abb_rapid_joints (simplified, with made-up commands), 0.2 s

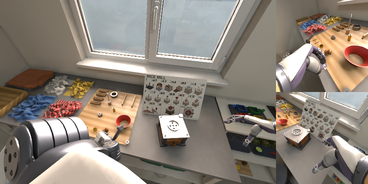R joints 54 21 -39 59 82 -78 -26, 631 -102 223, -34 26 -90, 61 79 0, 96, tips 15 -12 123, 21 106 124, 4 106 125, -13 107 122, -28 104 102. L joints -42 26 -8 126 -33 -92 139, 229 408 64, 38 21 -90, 30 -95 -10, 19, tips 15 -29 124, 24 -63 125, 6 -63 125, -9 -40 57, -21 -41 51. Torso joints 887. Base. Camera 109 55 753, 53 49 -69, 68 -74 0
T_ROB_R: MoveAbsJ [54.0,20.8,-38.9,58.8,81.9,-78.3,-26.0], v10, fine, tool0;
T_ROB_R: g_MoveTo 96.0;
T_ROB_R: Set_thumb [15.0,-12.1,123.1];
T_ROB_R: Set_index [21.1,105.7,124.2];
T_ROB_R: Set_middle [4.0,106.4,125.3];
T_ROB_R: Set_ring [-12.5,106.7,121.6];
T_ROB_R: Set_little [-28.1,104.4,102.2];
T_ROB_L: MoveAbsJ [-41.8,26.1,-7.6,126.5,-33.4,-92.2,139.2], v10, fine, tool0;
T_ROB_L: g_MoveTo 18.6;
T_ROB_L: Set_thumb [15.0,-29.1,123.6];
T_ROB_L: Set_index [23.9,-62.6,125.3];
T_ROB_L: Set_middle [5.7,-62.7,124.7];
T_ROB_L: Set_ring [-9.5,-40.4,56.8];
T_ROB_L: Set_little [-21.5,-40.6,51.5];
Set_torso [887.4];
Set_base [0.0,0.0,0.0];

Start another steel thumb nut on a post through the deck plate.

T_ROB_R: MoveAbsJ [54.1,20.7,-38.9,58.6,82.0,-78.3,-26.2], v10, fine, tool0;
T_ROB_R: Set_thumb [14.9,-12.0,123.1];
T_ROB_R: Set_index [21.1,105.6,124.3];
T_ROB_R: Set_ring [-12.6,106.7,121.6];
T_ROB_R: Set_little [-28.2,104.3,102.2];
T_ROB_L: MoveAbsJ [-31.8,27.1,-9.1,127.4,-29.2,-99.0,129.0], v300, fine, tool0;
T_ROB_L: g_MoveTo 3.7;
T_ROB_L: Set_thumb [16.0,-42.6,120.1];
T_ROB_L: Set_index [22.9,-55.6,123.3];
T_ROB_L: Set_middle [5.7,-57.2,122.7];
T_ROB_L: Set_ring [-10.0,-41.4,56.5];
T_ROB_L: Set_little [-21.1,-40.6,51.3];
Set_base [0.0,-0.1,0.0];
